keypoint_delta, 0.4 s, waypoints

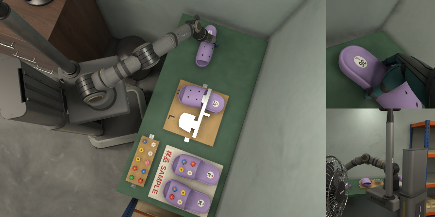R 247 1215 548, 2 99 11, 97 1 -25, 69, tips 12 -6 104, 18 75 107, 3 76 106. Base. Camera 1236, 0 99 15, 100 0 0

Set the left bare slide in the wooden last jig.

R501453502521501491482499502t501533501i499481497m500489498 B500500500
